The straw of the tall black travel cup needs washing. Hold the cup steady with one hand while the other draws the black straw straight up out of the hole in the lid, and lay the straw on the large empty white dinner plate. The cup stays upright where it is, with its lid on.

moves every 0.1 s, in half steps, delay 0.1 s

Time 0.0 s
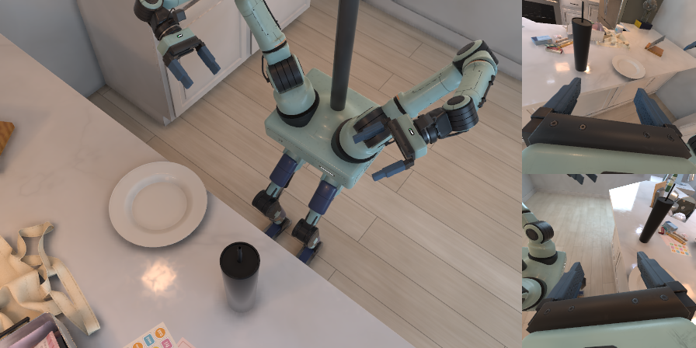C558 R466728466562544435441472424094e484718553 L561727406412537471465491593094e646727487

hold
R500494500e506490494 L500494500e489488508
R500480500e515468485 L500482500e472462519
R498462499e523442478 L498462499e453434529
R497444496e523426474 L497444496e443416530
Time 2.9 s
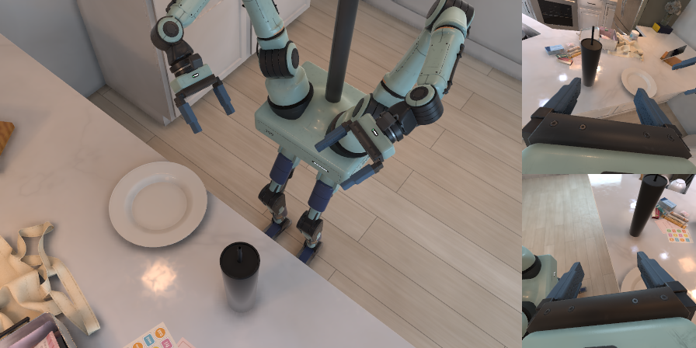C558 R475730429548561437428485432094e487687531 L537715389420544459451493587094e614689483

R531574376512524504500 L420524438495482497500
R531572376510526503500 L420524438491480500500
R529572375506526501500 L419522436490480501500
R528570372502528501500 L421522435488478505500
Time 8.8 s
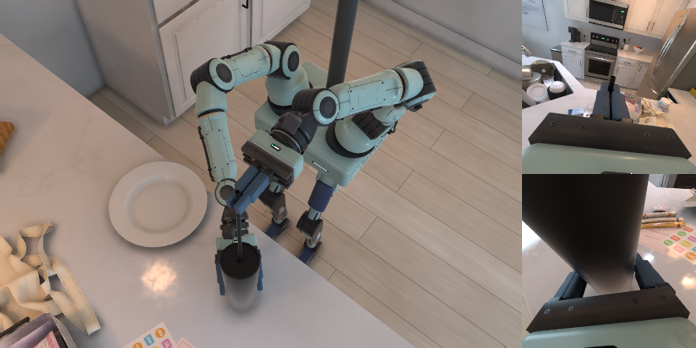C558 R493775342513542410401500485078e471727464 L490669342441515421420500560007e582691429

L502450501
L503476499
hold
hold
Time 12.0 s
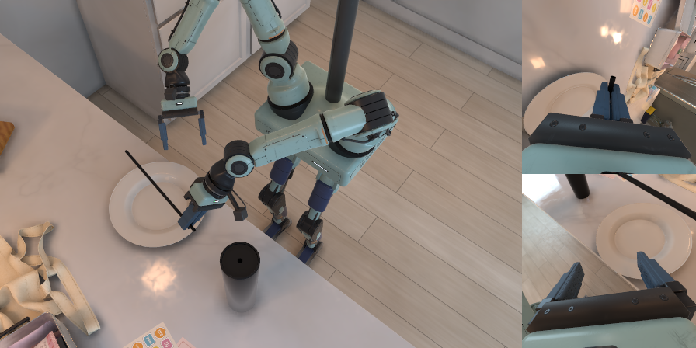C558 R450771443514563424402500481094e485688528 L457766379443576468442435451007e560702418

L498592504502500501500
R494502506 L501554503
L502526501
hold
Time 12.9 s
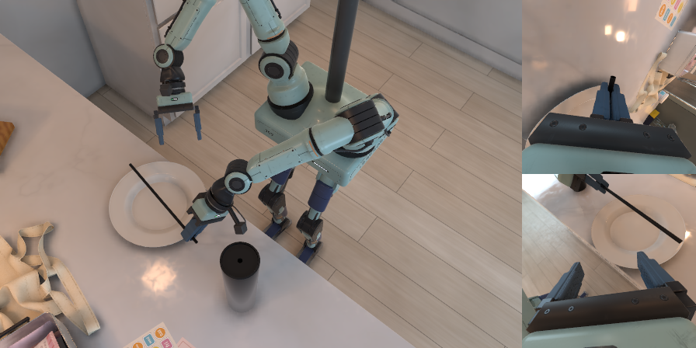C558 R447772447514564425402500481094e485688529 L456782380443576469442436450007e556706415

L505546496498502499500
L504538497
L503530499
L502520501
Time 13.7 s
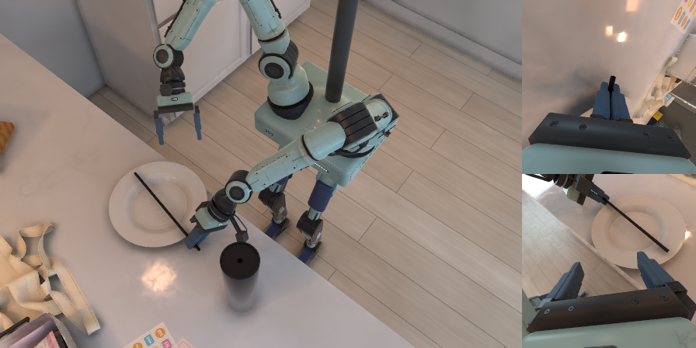C558 R447772447514564425402500481094e485688529 L457792379443576469442436450007e552708415

hold
hold
hold
L502496501
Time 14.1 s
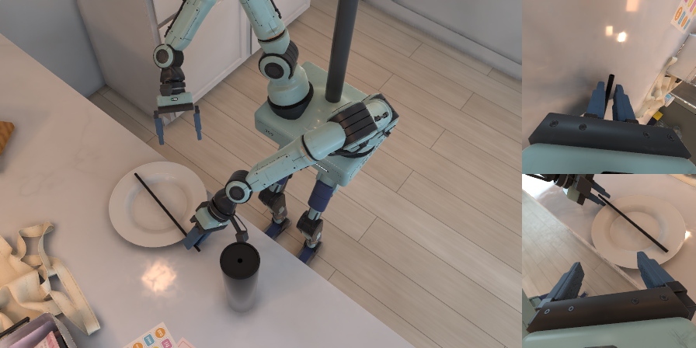C558 R447772447514564425402500481094e485688529 L457792379443576469442436450018e552708415

L512482507
L525462513
L535436519
L542418523500500500540
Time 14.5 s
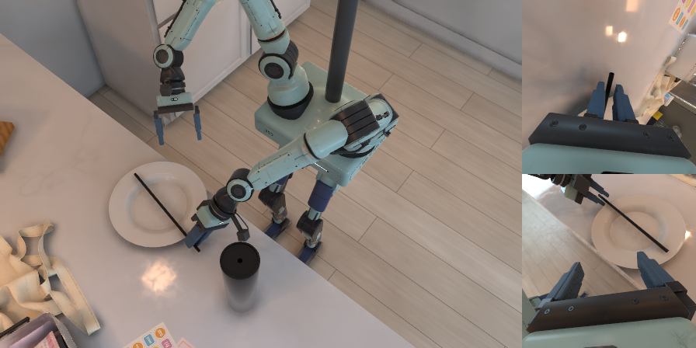C558 R447772447514564425402500481094e485688529 L459789380443576469442436450018e554707416

L541406525500500500540
L538404523500500500540
L529414518500500500540
L519430510500500500540
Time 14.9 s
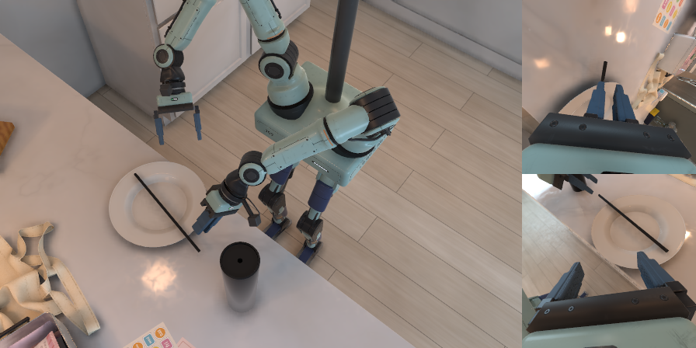C558 R447772447514564425402500481094e485688529 L466773384443576468442435451018e567698420

L511458506501500498540
L504480502500500500540
hold
L500500500500500500500
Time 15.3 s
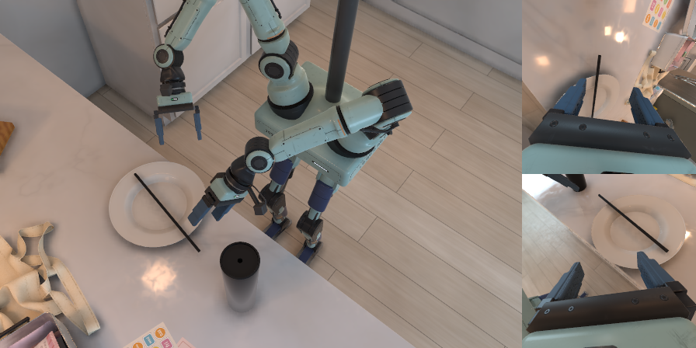C558 R447772447514564425402500481094e485688529 L468766385443576468442436450094e570696422

hold
hold
hold
hold
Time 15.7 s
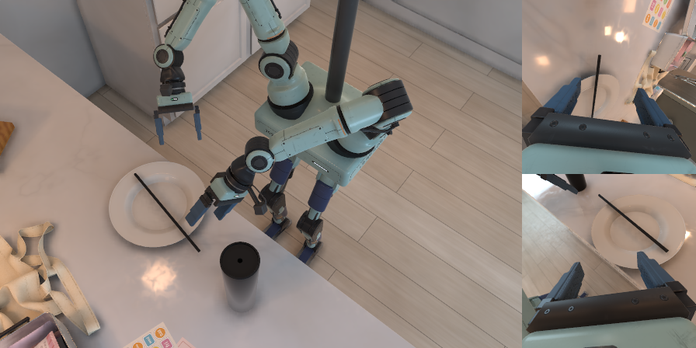C558 R447772447514564425402500481094e485688529 L468766385443576468442436450094e570696422

hold
hold
hold
hold
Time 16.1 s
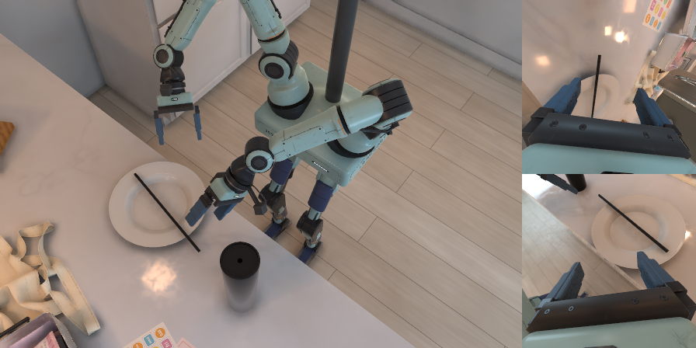C558 R447772447514564425402500481094e485688529 L468766385443576468442436450094e570697422

hold
hold
hold
hold
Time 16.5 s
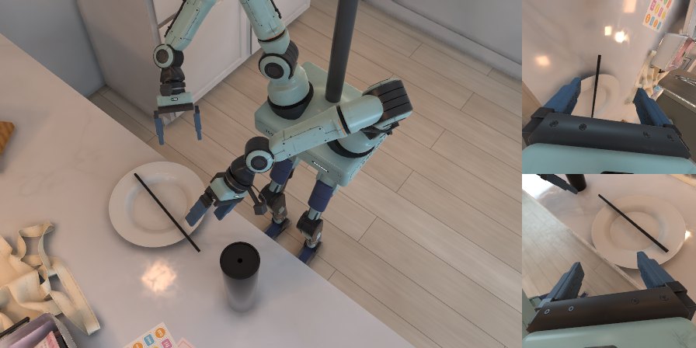C558 R447772447514564425402500481094e485688529 L468766385443576468442436450094e570697422

done
